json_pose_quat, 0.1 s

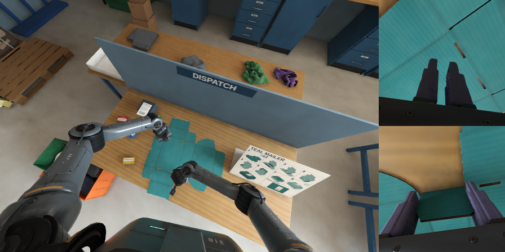R 192 62 845, 0 0 -100, 9 100 0, 69. L 429 221 863, 0 0 -100, 64 -77 0, 16. Base. Head 10 69. Camera 215 10 1764, 36 6 -93, 18 -98 0
{"right": {"position": [0.192, 0.062, 0.845], "rotation": [0.002, -0.044, -0.999, 0.000], "gripper": 0.069}, "left": {"position": [0.429, 0.221, 0.863], "rotation": [0.000, -0.940, -0.341, -0.001], "gripper": 0.016}, "base": [0.000, 0.000, 0.000], "head": [0.176, 1.201]}

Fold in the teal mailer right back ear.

{"right": {"position": [0.183, 0.047, 0.844], "rotation": [0.002, 0.008, -1.000, 0.000], "gripper": 0.060}, "left": {"position": [0.433, 0.262, 0.863], "rotation": [0.000, -0.898, -0.441, -0.001]}}
